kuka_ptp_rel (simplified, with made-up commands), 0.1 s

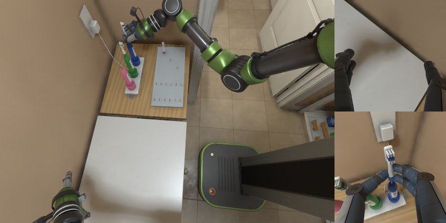R joints 39 20 91 62 -79 48, 675 -518 218, 85 -22 -48, -25 -97 0, 5, tips 0 -11 145, 12 11 146, -12 13 147. L joints -2 28 85 36 -68 117, 742 133 168, 39 -3 -92, 48 -85 24, 126, tips 0 75 145, 12 -74 147, -12 -74 147. Torso joints 693. Base. Camera 406 29 761, 9 -34 -93, -99 -10 -7

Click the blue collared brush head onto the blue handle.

R: PTP_REL {A1 -0.44, A2 -0.48, A3 0.32, A4 -0.70, A5 1.24, A6 0.37}
R: GRIP(0.0)
